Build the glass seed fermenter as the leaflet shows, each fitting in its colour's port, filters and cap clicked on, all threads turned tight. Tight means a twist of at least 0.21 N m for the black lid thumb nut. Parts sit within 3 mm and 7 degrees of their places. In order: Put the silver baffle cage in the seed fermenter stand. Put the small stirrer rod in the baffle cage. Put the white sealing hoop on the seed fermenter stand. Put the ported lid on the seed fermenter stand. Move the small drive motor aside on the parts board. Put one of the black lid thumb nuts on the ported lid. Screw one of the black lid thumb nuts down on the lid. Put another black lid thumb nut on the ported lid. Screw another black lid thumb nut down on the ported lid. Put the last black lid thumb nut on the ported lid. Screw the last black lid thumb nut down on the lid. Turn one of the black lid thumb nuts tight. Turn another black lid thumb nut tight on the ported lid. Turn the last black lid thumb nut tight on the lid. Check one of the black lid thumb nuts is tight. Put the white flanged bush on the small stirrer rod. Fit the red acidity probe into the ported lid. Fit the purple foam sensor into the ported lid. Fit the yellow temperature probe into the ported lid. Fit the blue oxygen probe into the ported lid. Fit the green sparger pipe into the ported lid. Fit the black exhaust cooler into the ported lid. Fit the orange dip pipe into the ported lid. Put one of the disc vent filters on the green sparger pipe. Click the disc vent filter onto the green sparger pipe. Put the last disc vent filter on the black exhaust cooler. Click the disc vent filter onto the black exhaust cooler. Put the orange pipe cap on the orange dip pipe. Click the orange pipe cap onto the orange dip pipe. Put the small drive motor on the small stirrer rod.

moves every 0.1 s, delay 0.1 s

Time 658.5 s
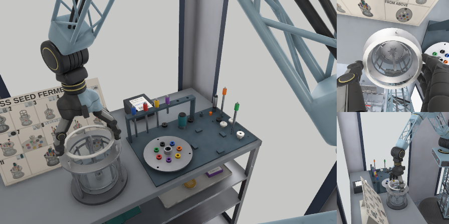C535 R434619385500600500583500555152t500410676i530580678m500587678r470580678e504472336

R499512500
R499509500
R500505500
R500504500
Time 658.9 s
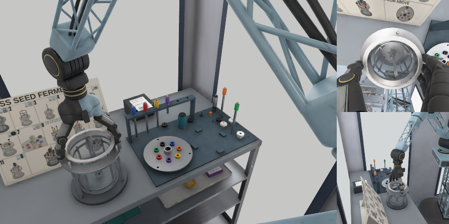C535 R434623385500600500583500555152t500410676i530580678m500587678r470580678e502474337

R500503500t500513504r500491502
hold
hold
hold
R500500500t500506502i500496501m500496501r500496501
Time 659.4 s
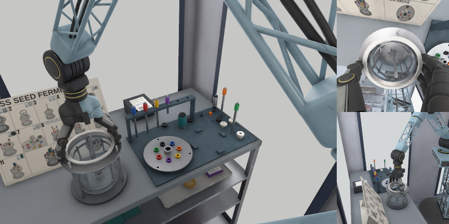C535 R433625385500600500583500555152t500409675i530580678m500586678r470580678e501475338

Rt500501500i500501500m500501500r500501500
Rt500499500
Ri500501500m500501500r500501500
Ri500501500m500501500r500501500
Rt500499500i500501500r500501500
Rt500498500i500505500m500502500r500505500
Rt500499500i500508500r500508500
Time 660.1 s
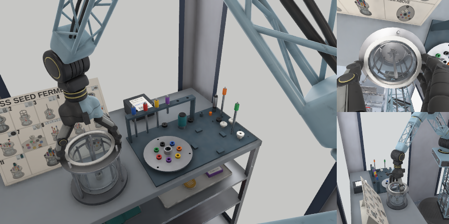C535 R433625385500600500583500555152t500408675i530582678m500589678r470582678e501475338

Rt500500501
Rt500501501
Rt500501501
hold
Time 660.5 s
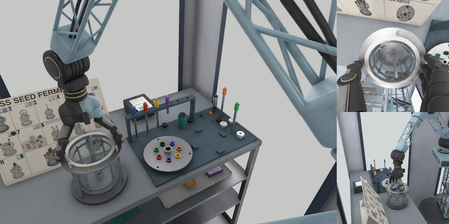C535 R433625385500600500583500555152t500406675i530590678m500590678r470591678e501475338

hold
hold
R500496500
R500490500
R500486500
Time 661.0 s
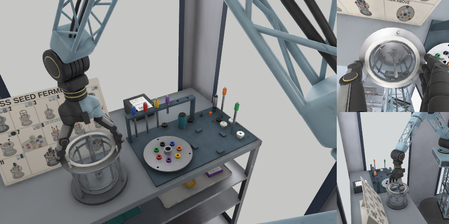C535 R433624385500600500583500555152t500407676i530590678m500590678r470590678e501475338

R501488500
R501492500
R500494500
R500496500
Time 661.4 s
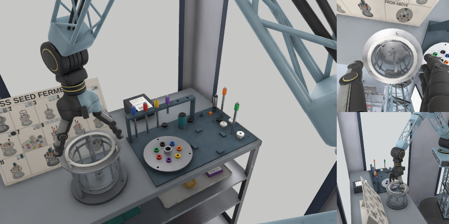C535 R434619385500600500583500555152t500407676i530590678m500590678r470590678e503472336

R500497500
hold
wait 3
Ri500502499r500502499
Ri500511495r500511495
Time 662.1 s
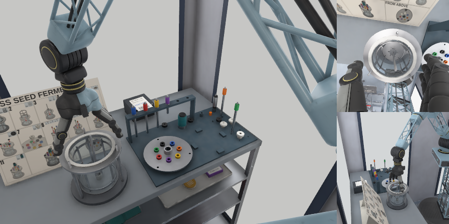C535 R433618385500600500583500555152t500407676i530590678m500590678r470591678e503472336

Ri500521489r500517491
Ri500523487r500524487
Ri500524484r500519488
Ri500517487r500515489
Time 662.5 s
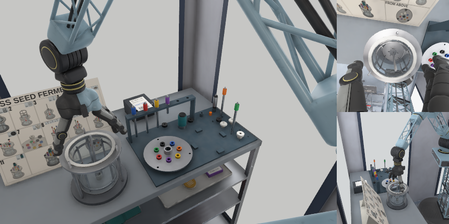C535 R433618385500600500583500555152t500407676i530611667m500590678r470611668e503472336

Rr500511491
hold
hold
R500487500t500504500m500495500
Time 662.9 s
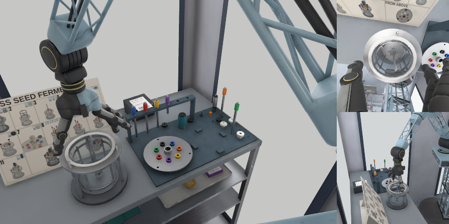C535 R433618385500600500583500555152t500407676i530624657m500590678r470624657e503472336

R500474500t500507500m500492500
R500466500t500510500m500490500
R501467500t500511499m500490500
R502468501t500510499m500489500
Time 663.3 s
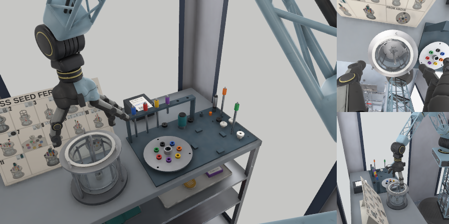C535 R434607385500600500583500555139t500417676i530625657m500579678r470625657e507467332

R504469502t500508499m500489500
R513480506500501499500t500507500m500489500
R522493510t500507500m500489500e515494502
R527505513t500507500m500488500
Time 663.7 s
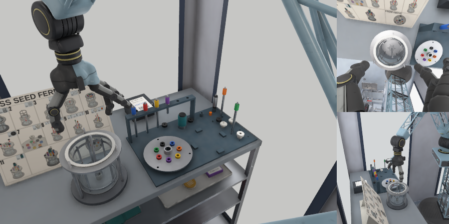C535 R438599387500600500584499554117t500426676i530625656m500566678r470625657e513463330

R528508513500501500500t500507500m500488500
R529511512t500508500m500488500
R528512512t500508500m500488500
R529512513500501499500t500509500m500488500
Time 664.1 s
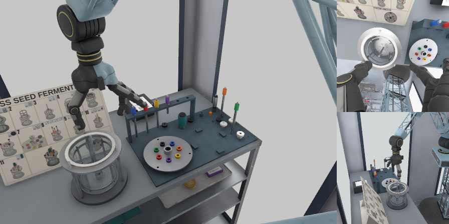C535 R449603392500600500584500554095t500434676i530625656m500552678r470625657e517462332

R529511513t500509500m500488500
R528512512t500510500m500488500
R527512512501501500500t500510500m500488500
R528512513t500510500m500488500
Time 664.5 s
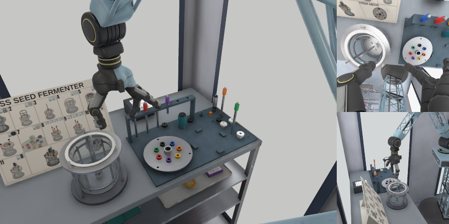C535 R461608398501600501585499553071t500444676i530625656m500538678r470625657e521462335

R528511512500502499500t500509500m500495500
R529511513t500510500m500495500
R528512513t500511500
R528512512501501500500t500512500
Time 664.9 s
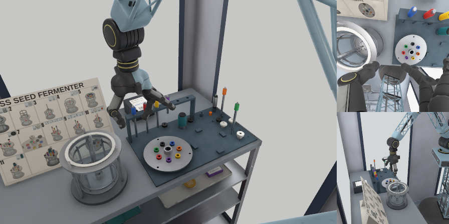C535 R471612402502600500586498551055t500453676i530625656m500532678r470625657e523463338

R528511512t500512500
R528511512501501499500t500502499i500500501m500496499
R528512512500501499500t500507498i500497503m500487497r500496504
R528512512t500503500i500500501m500500501r500499500e511504512
